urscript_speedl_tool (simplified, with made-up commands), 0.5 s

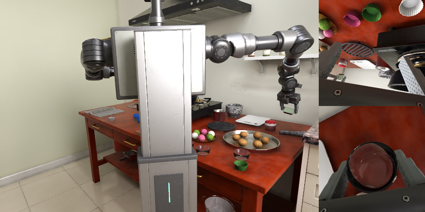R 797 325 1213, 33 89 31, 54 9 -83, 69. L 12 272 1297, 64 77 5, -7 -1 100, 92. Base. Camera 451, -1 21 98, 100 4 0

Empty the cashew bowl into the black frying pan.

right: speedl(in_tool([0.086, 0.092, 0.137, 0.00, 0.51, -0.26]), a=5)
right: rq_move(104)
left: speedl(in_tool([0.000, 0.000, 0.000, 0.00, 0.00, 0.00]), a=5)
left: rq_move(43)
set_base([0.000, 0.000, 0.000])
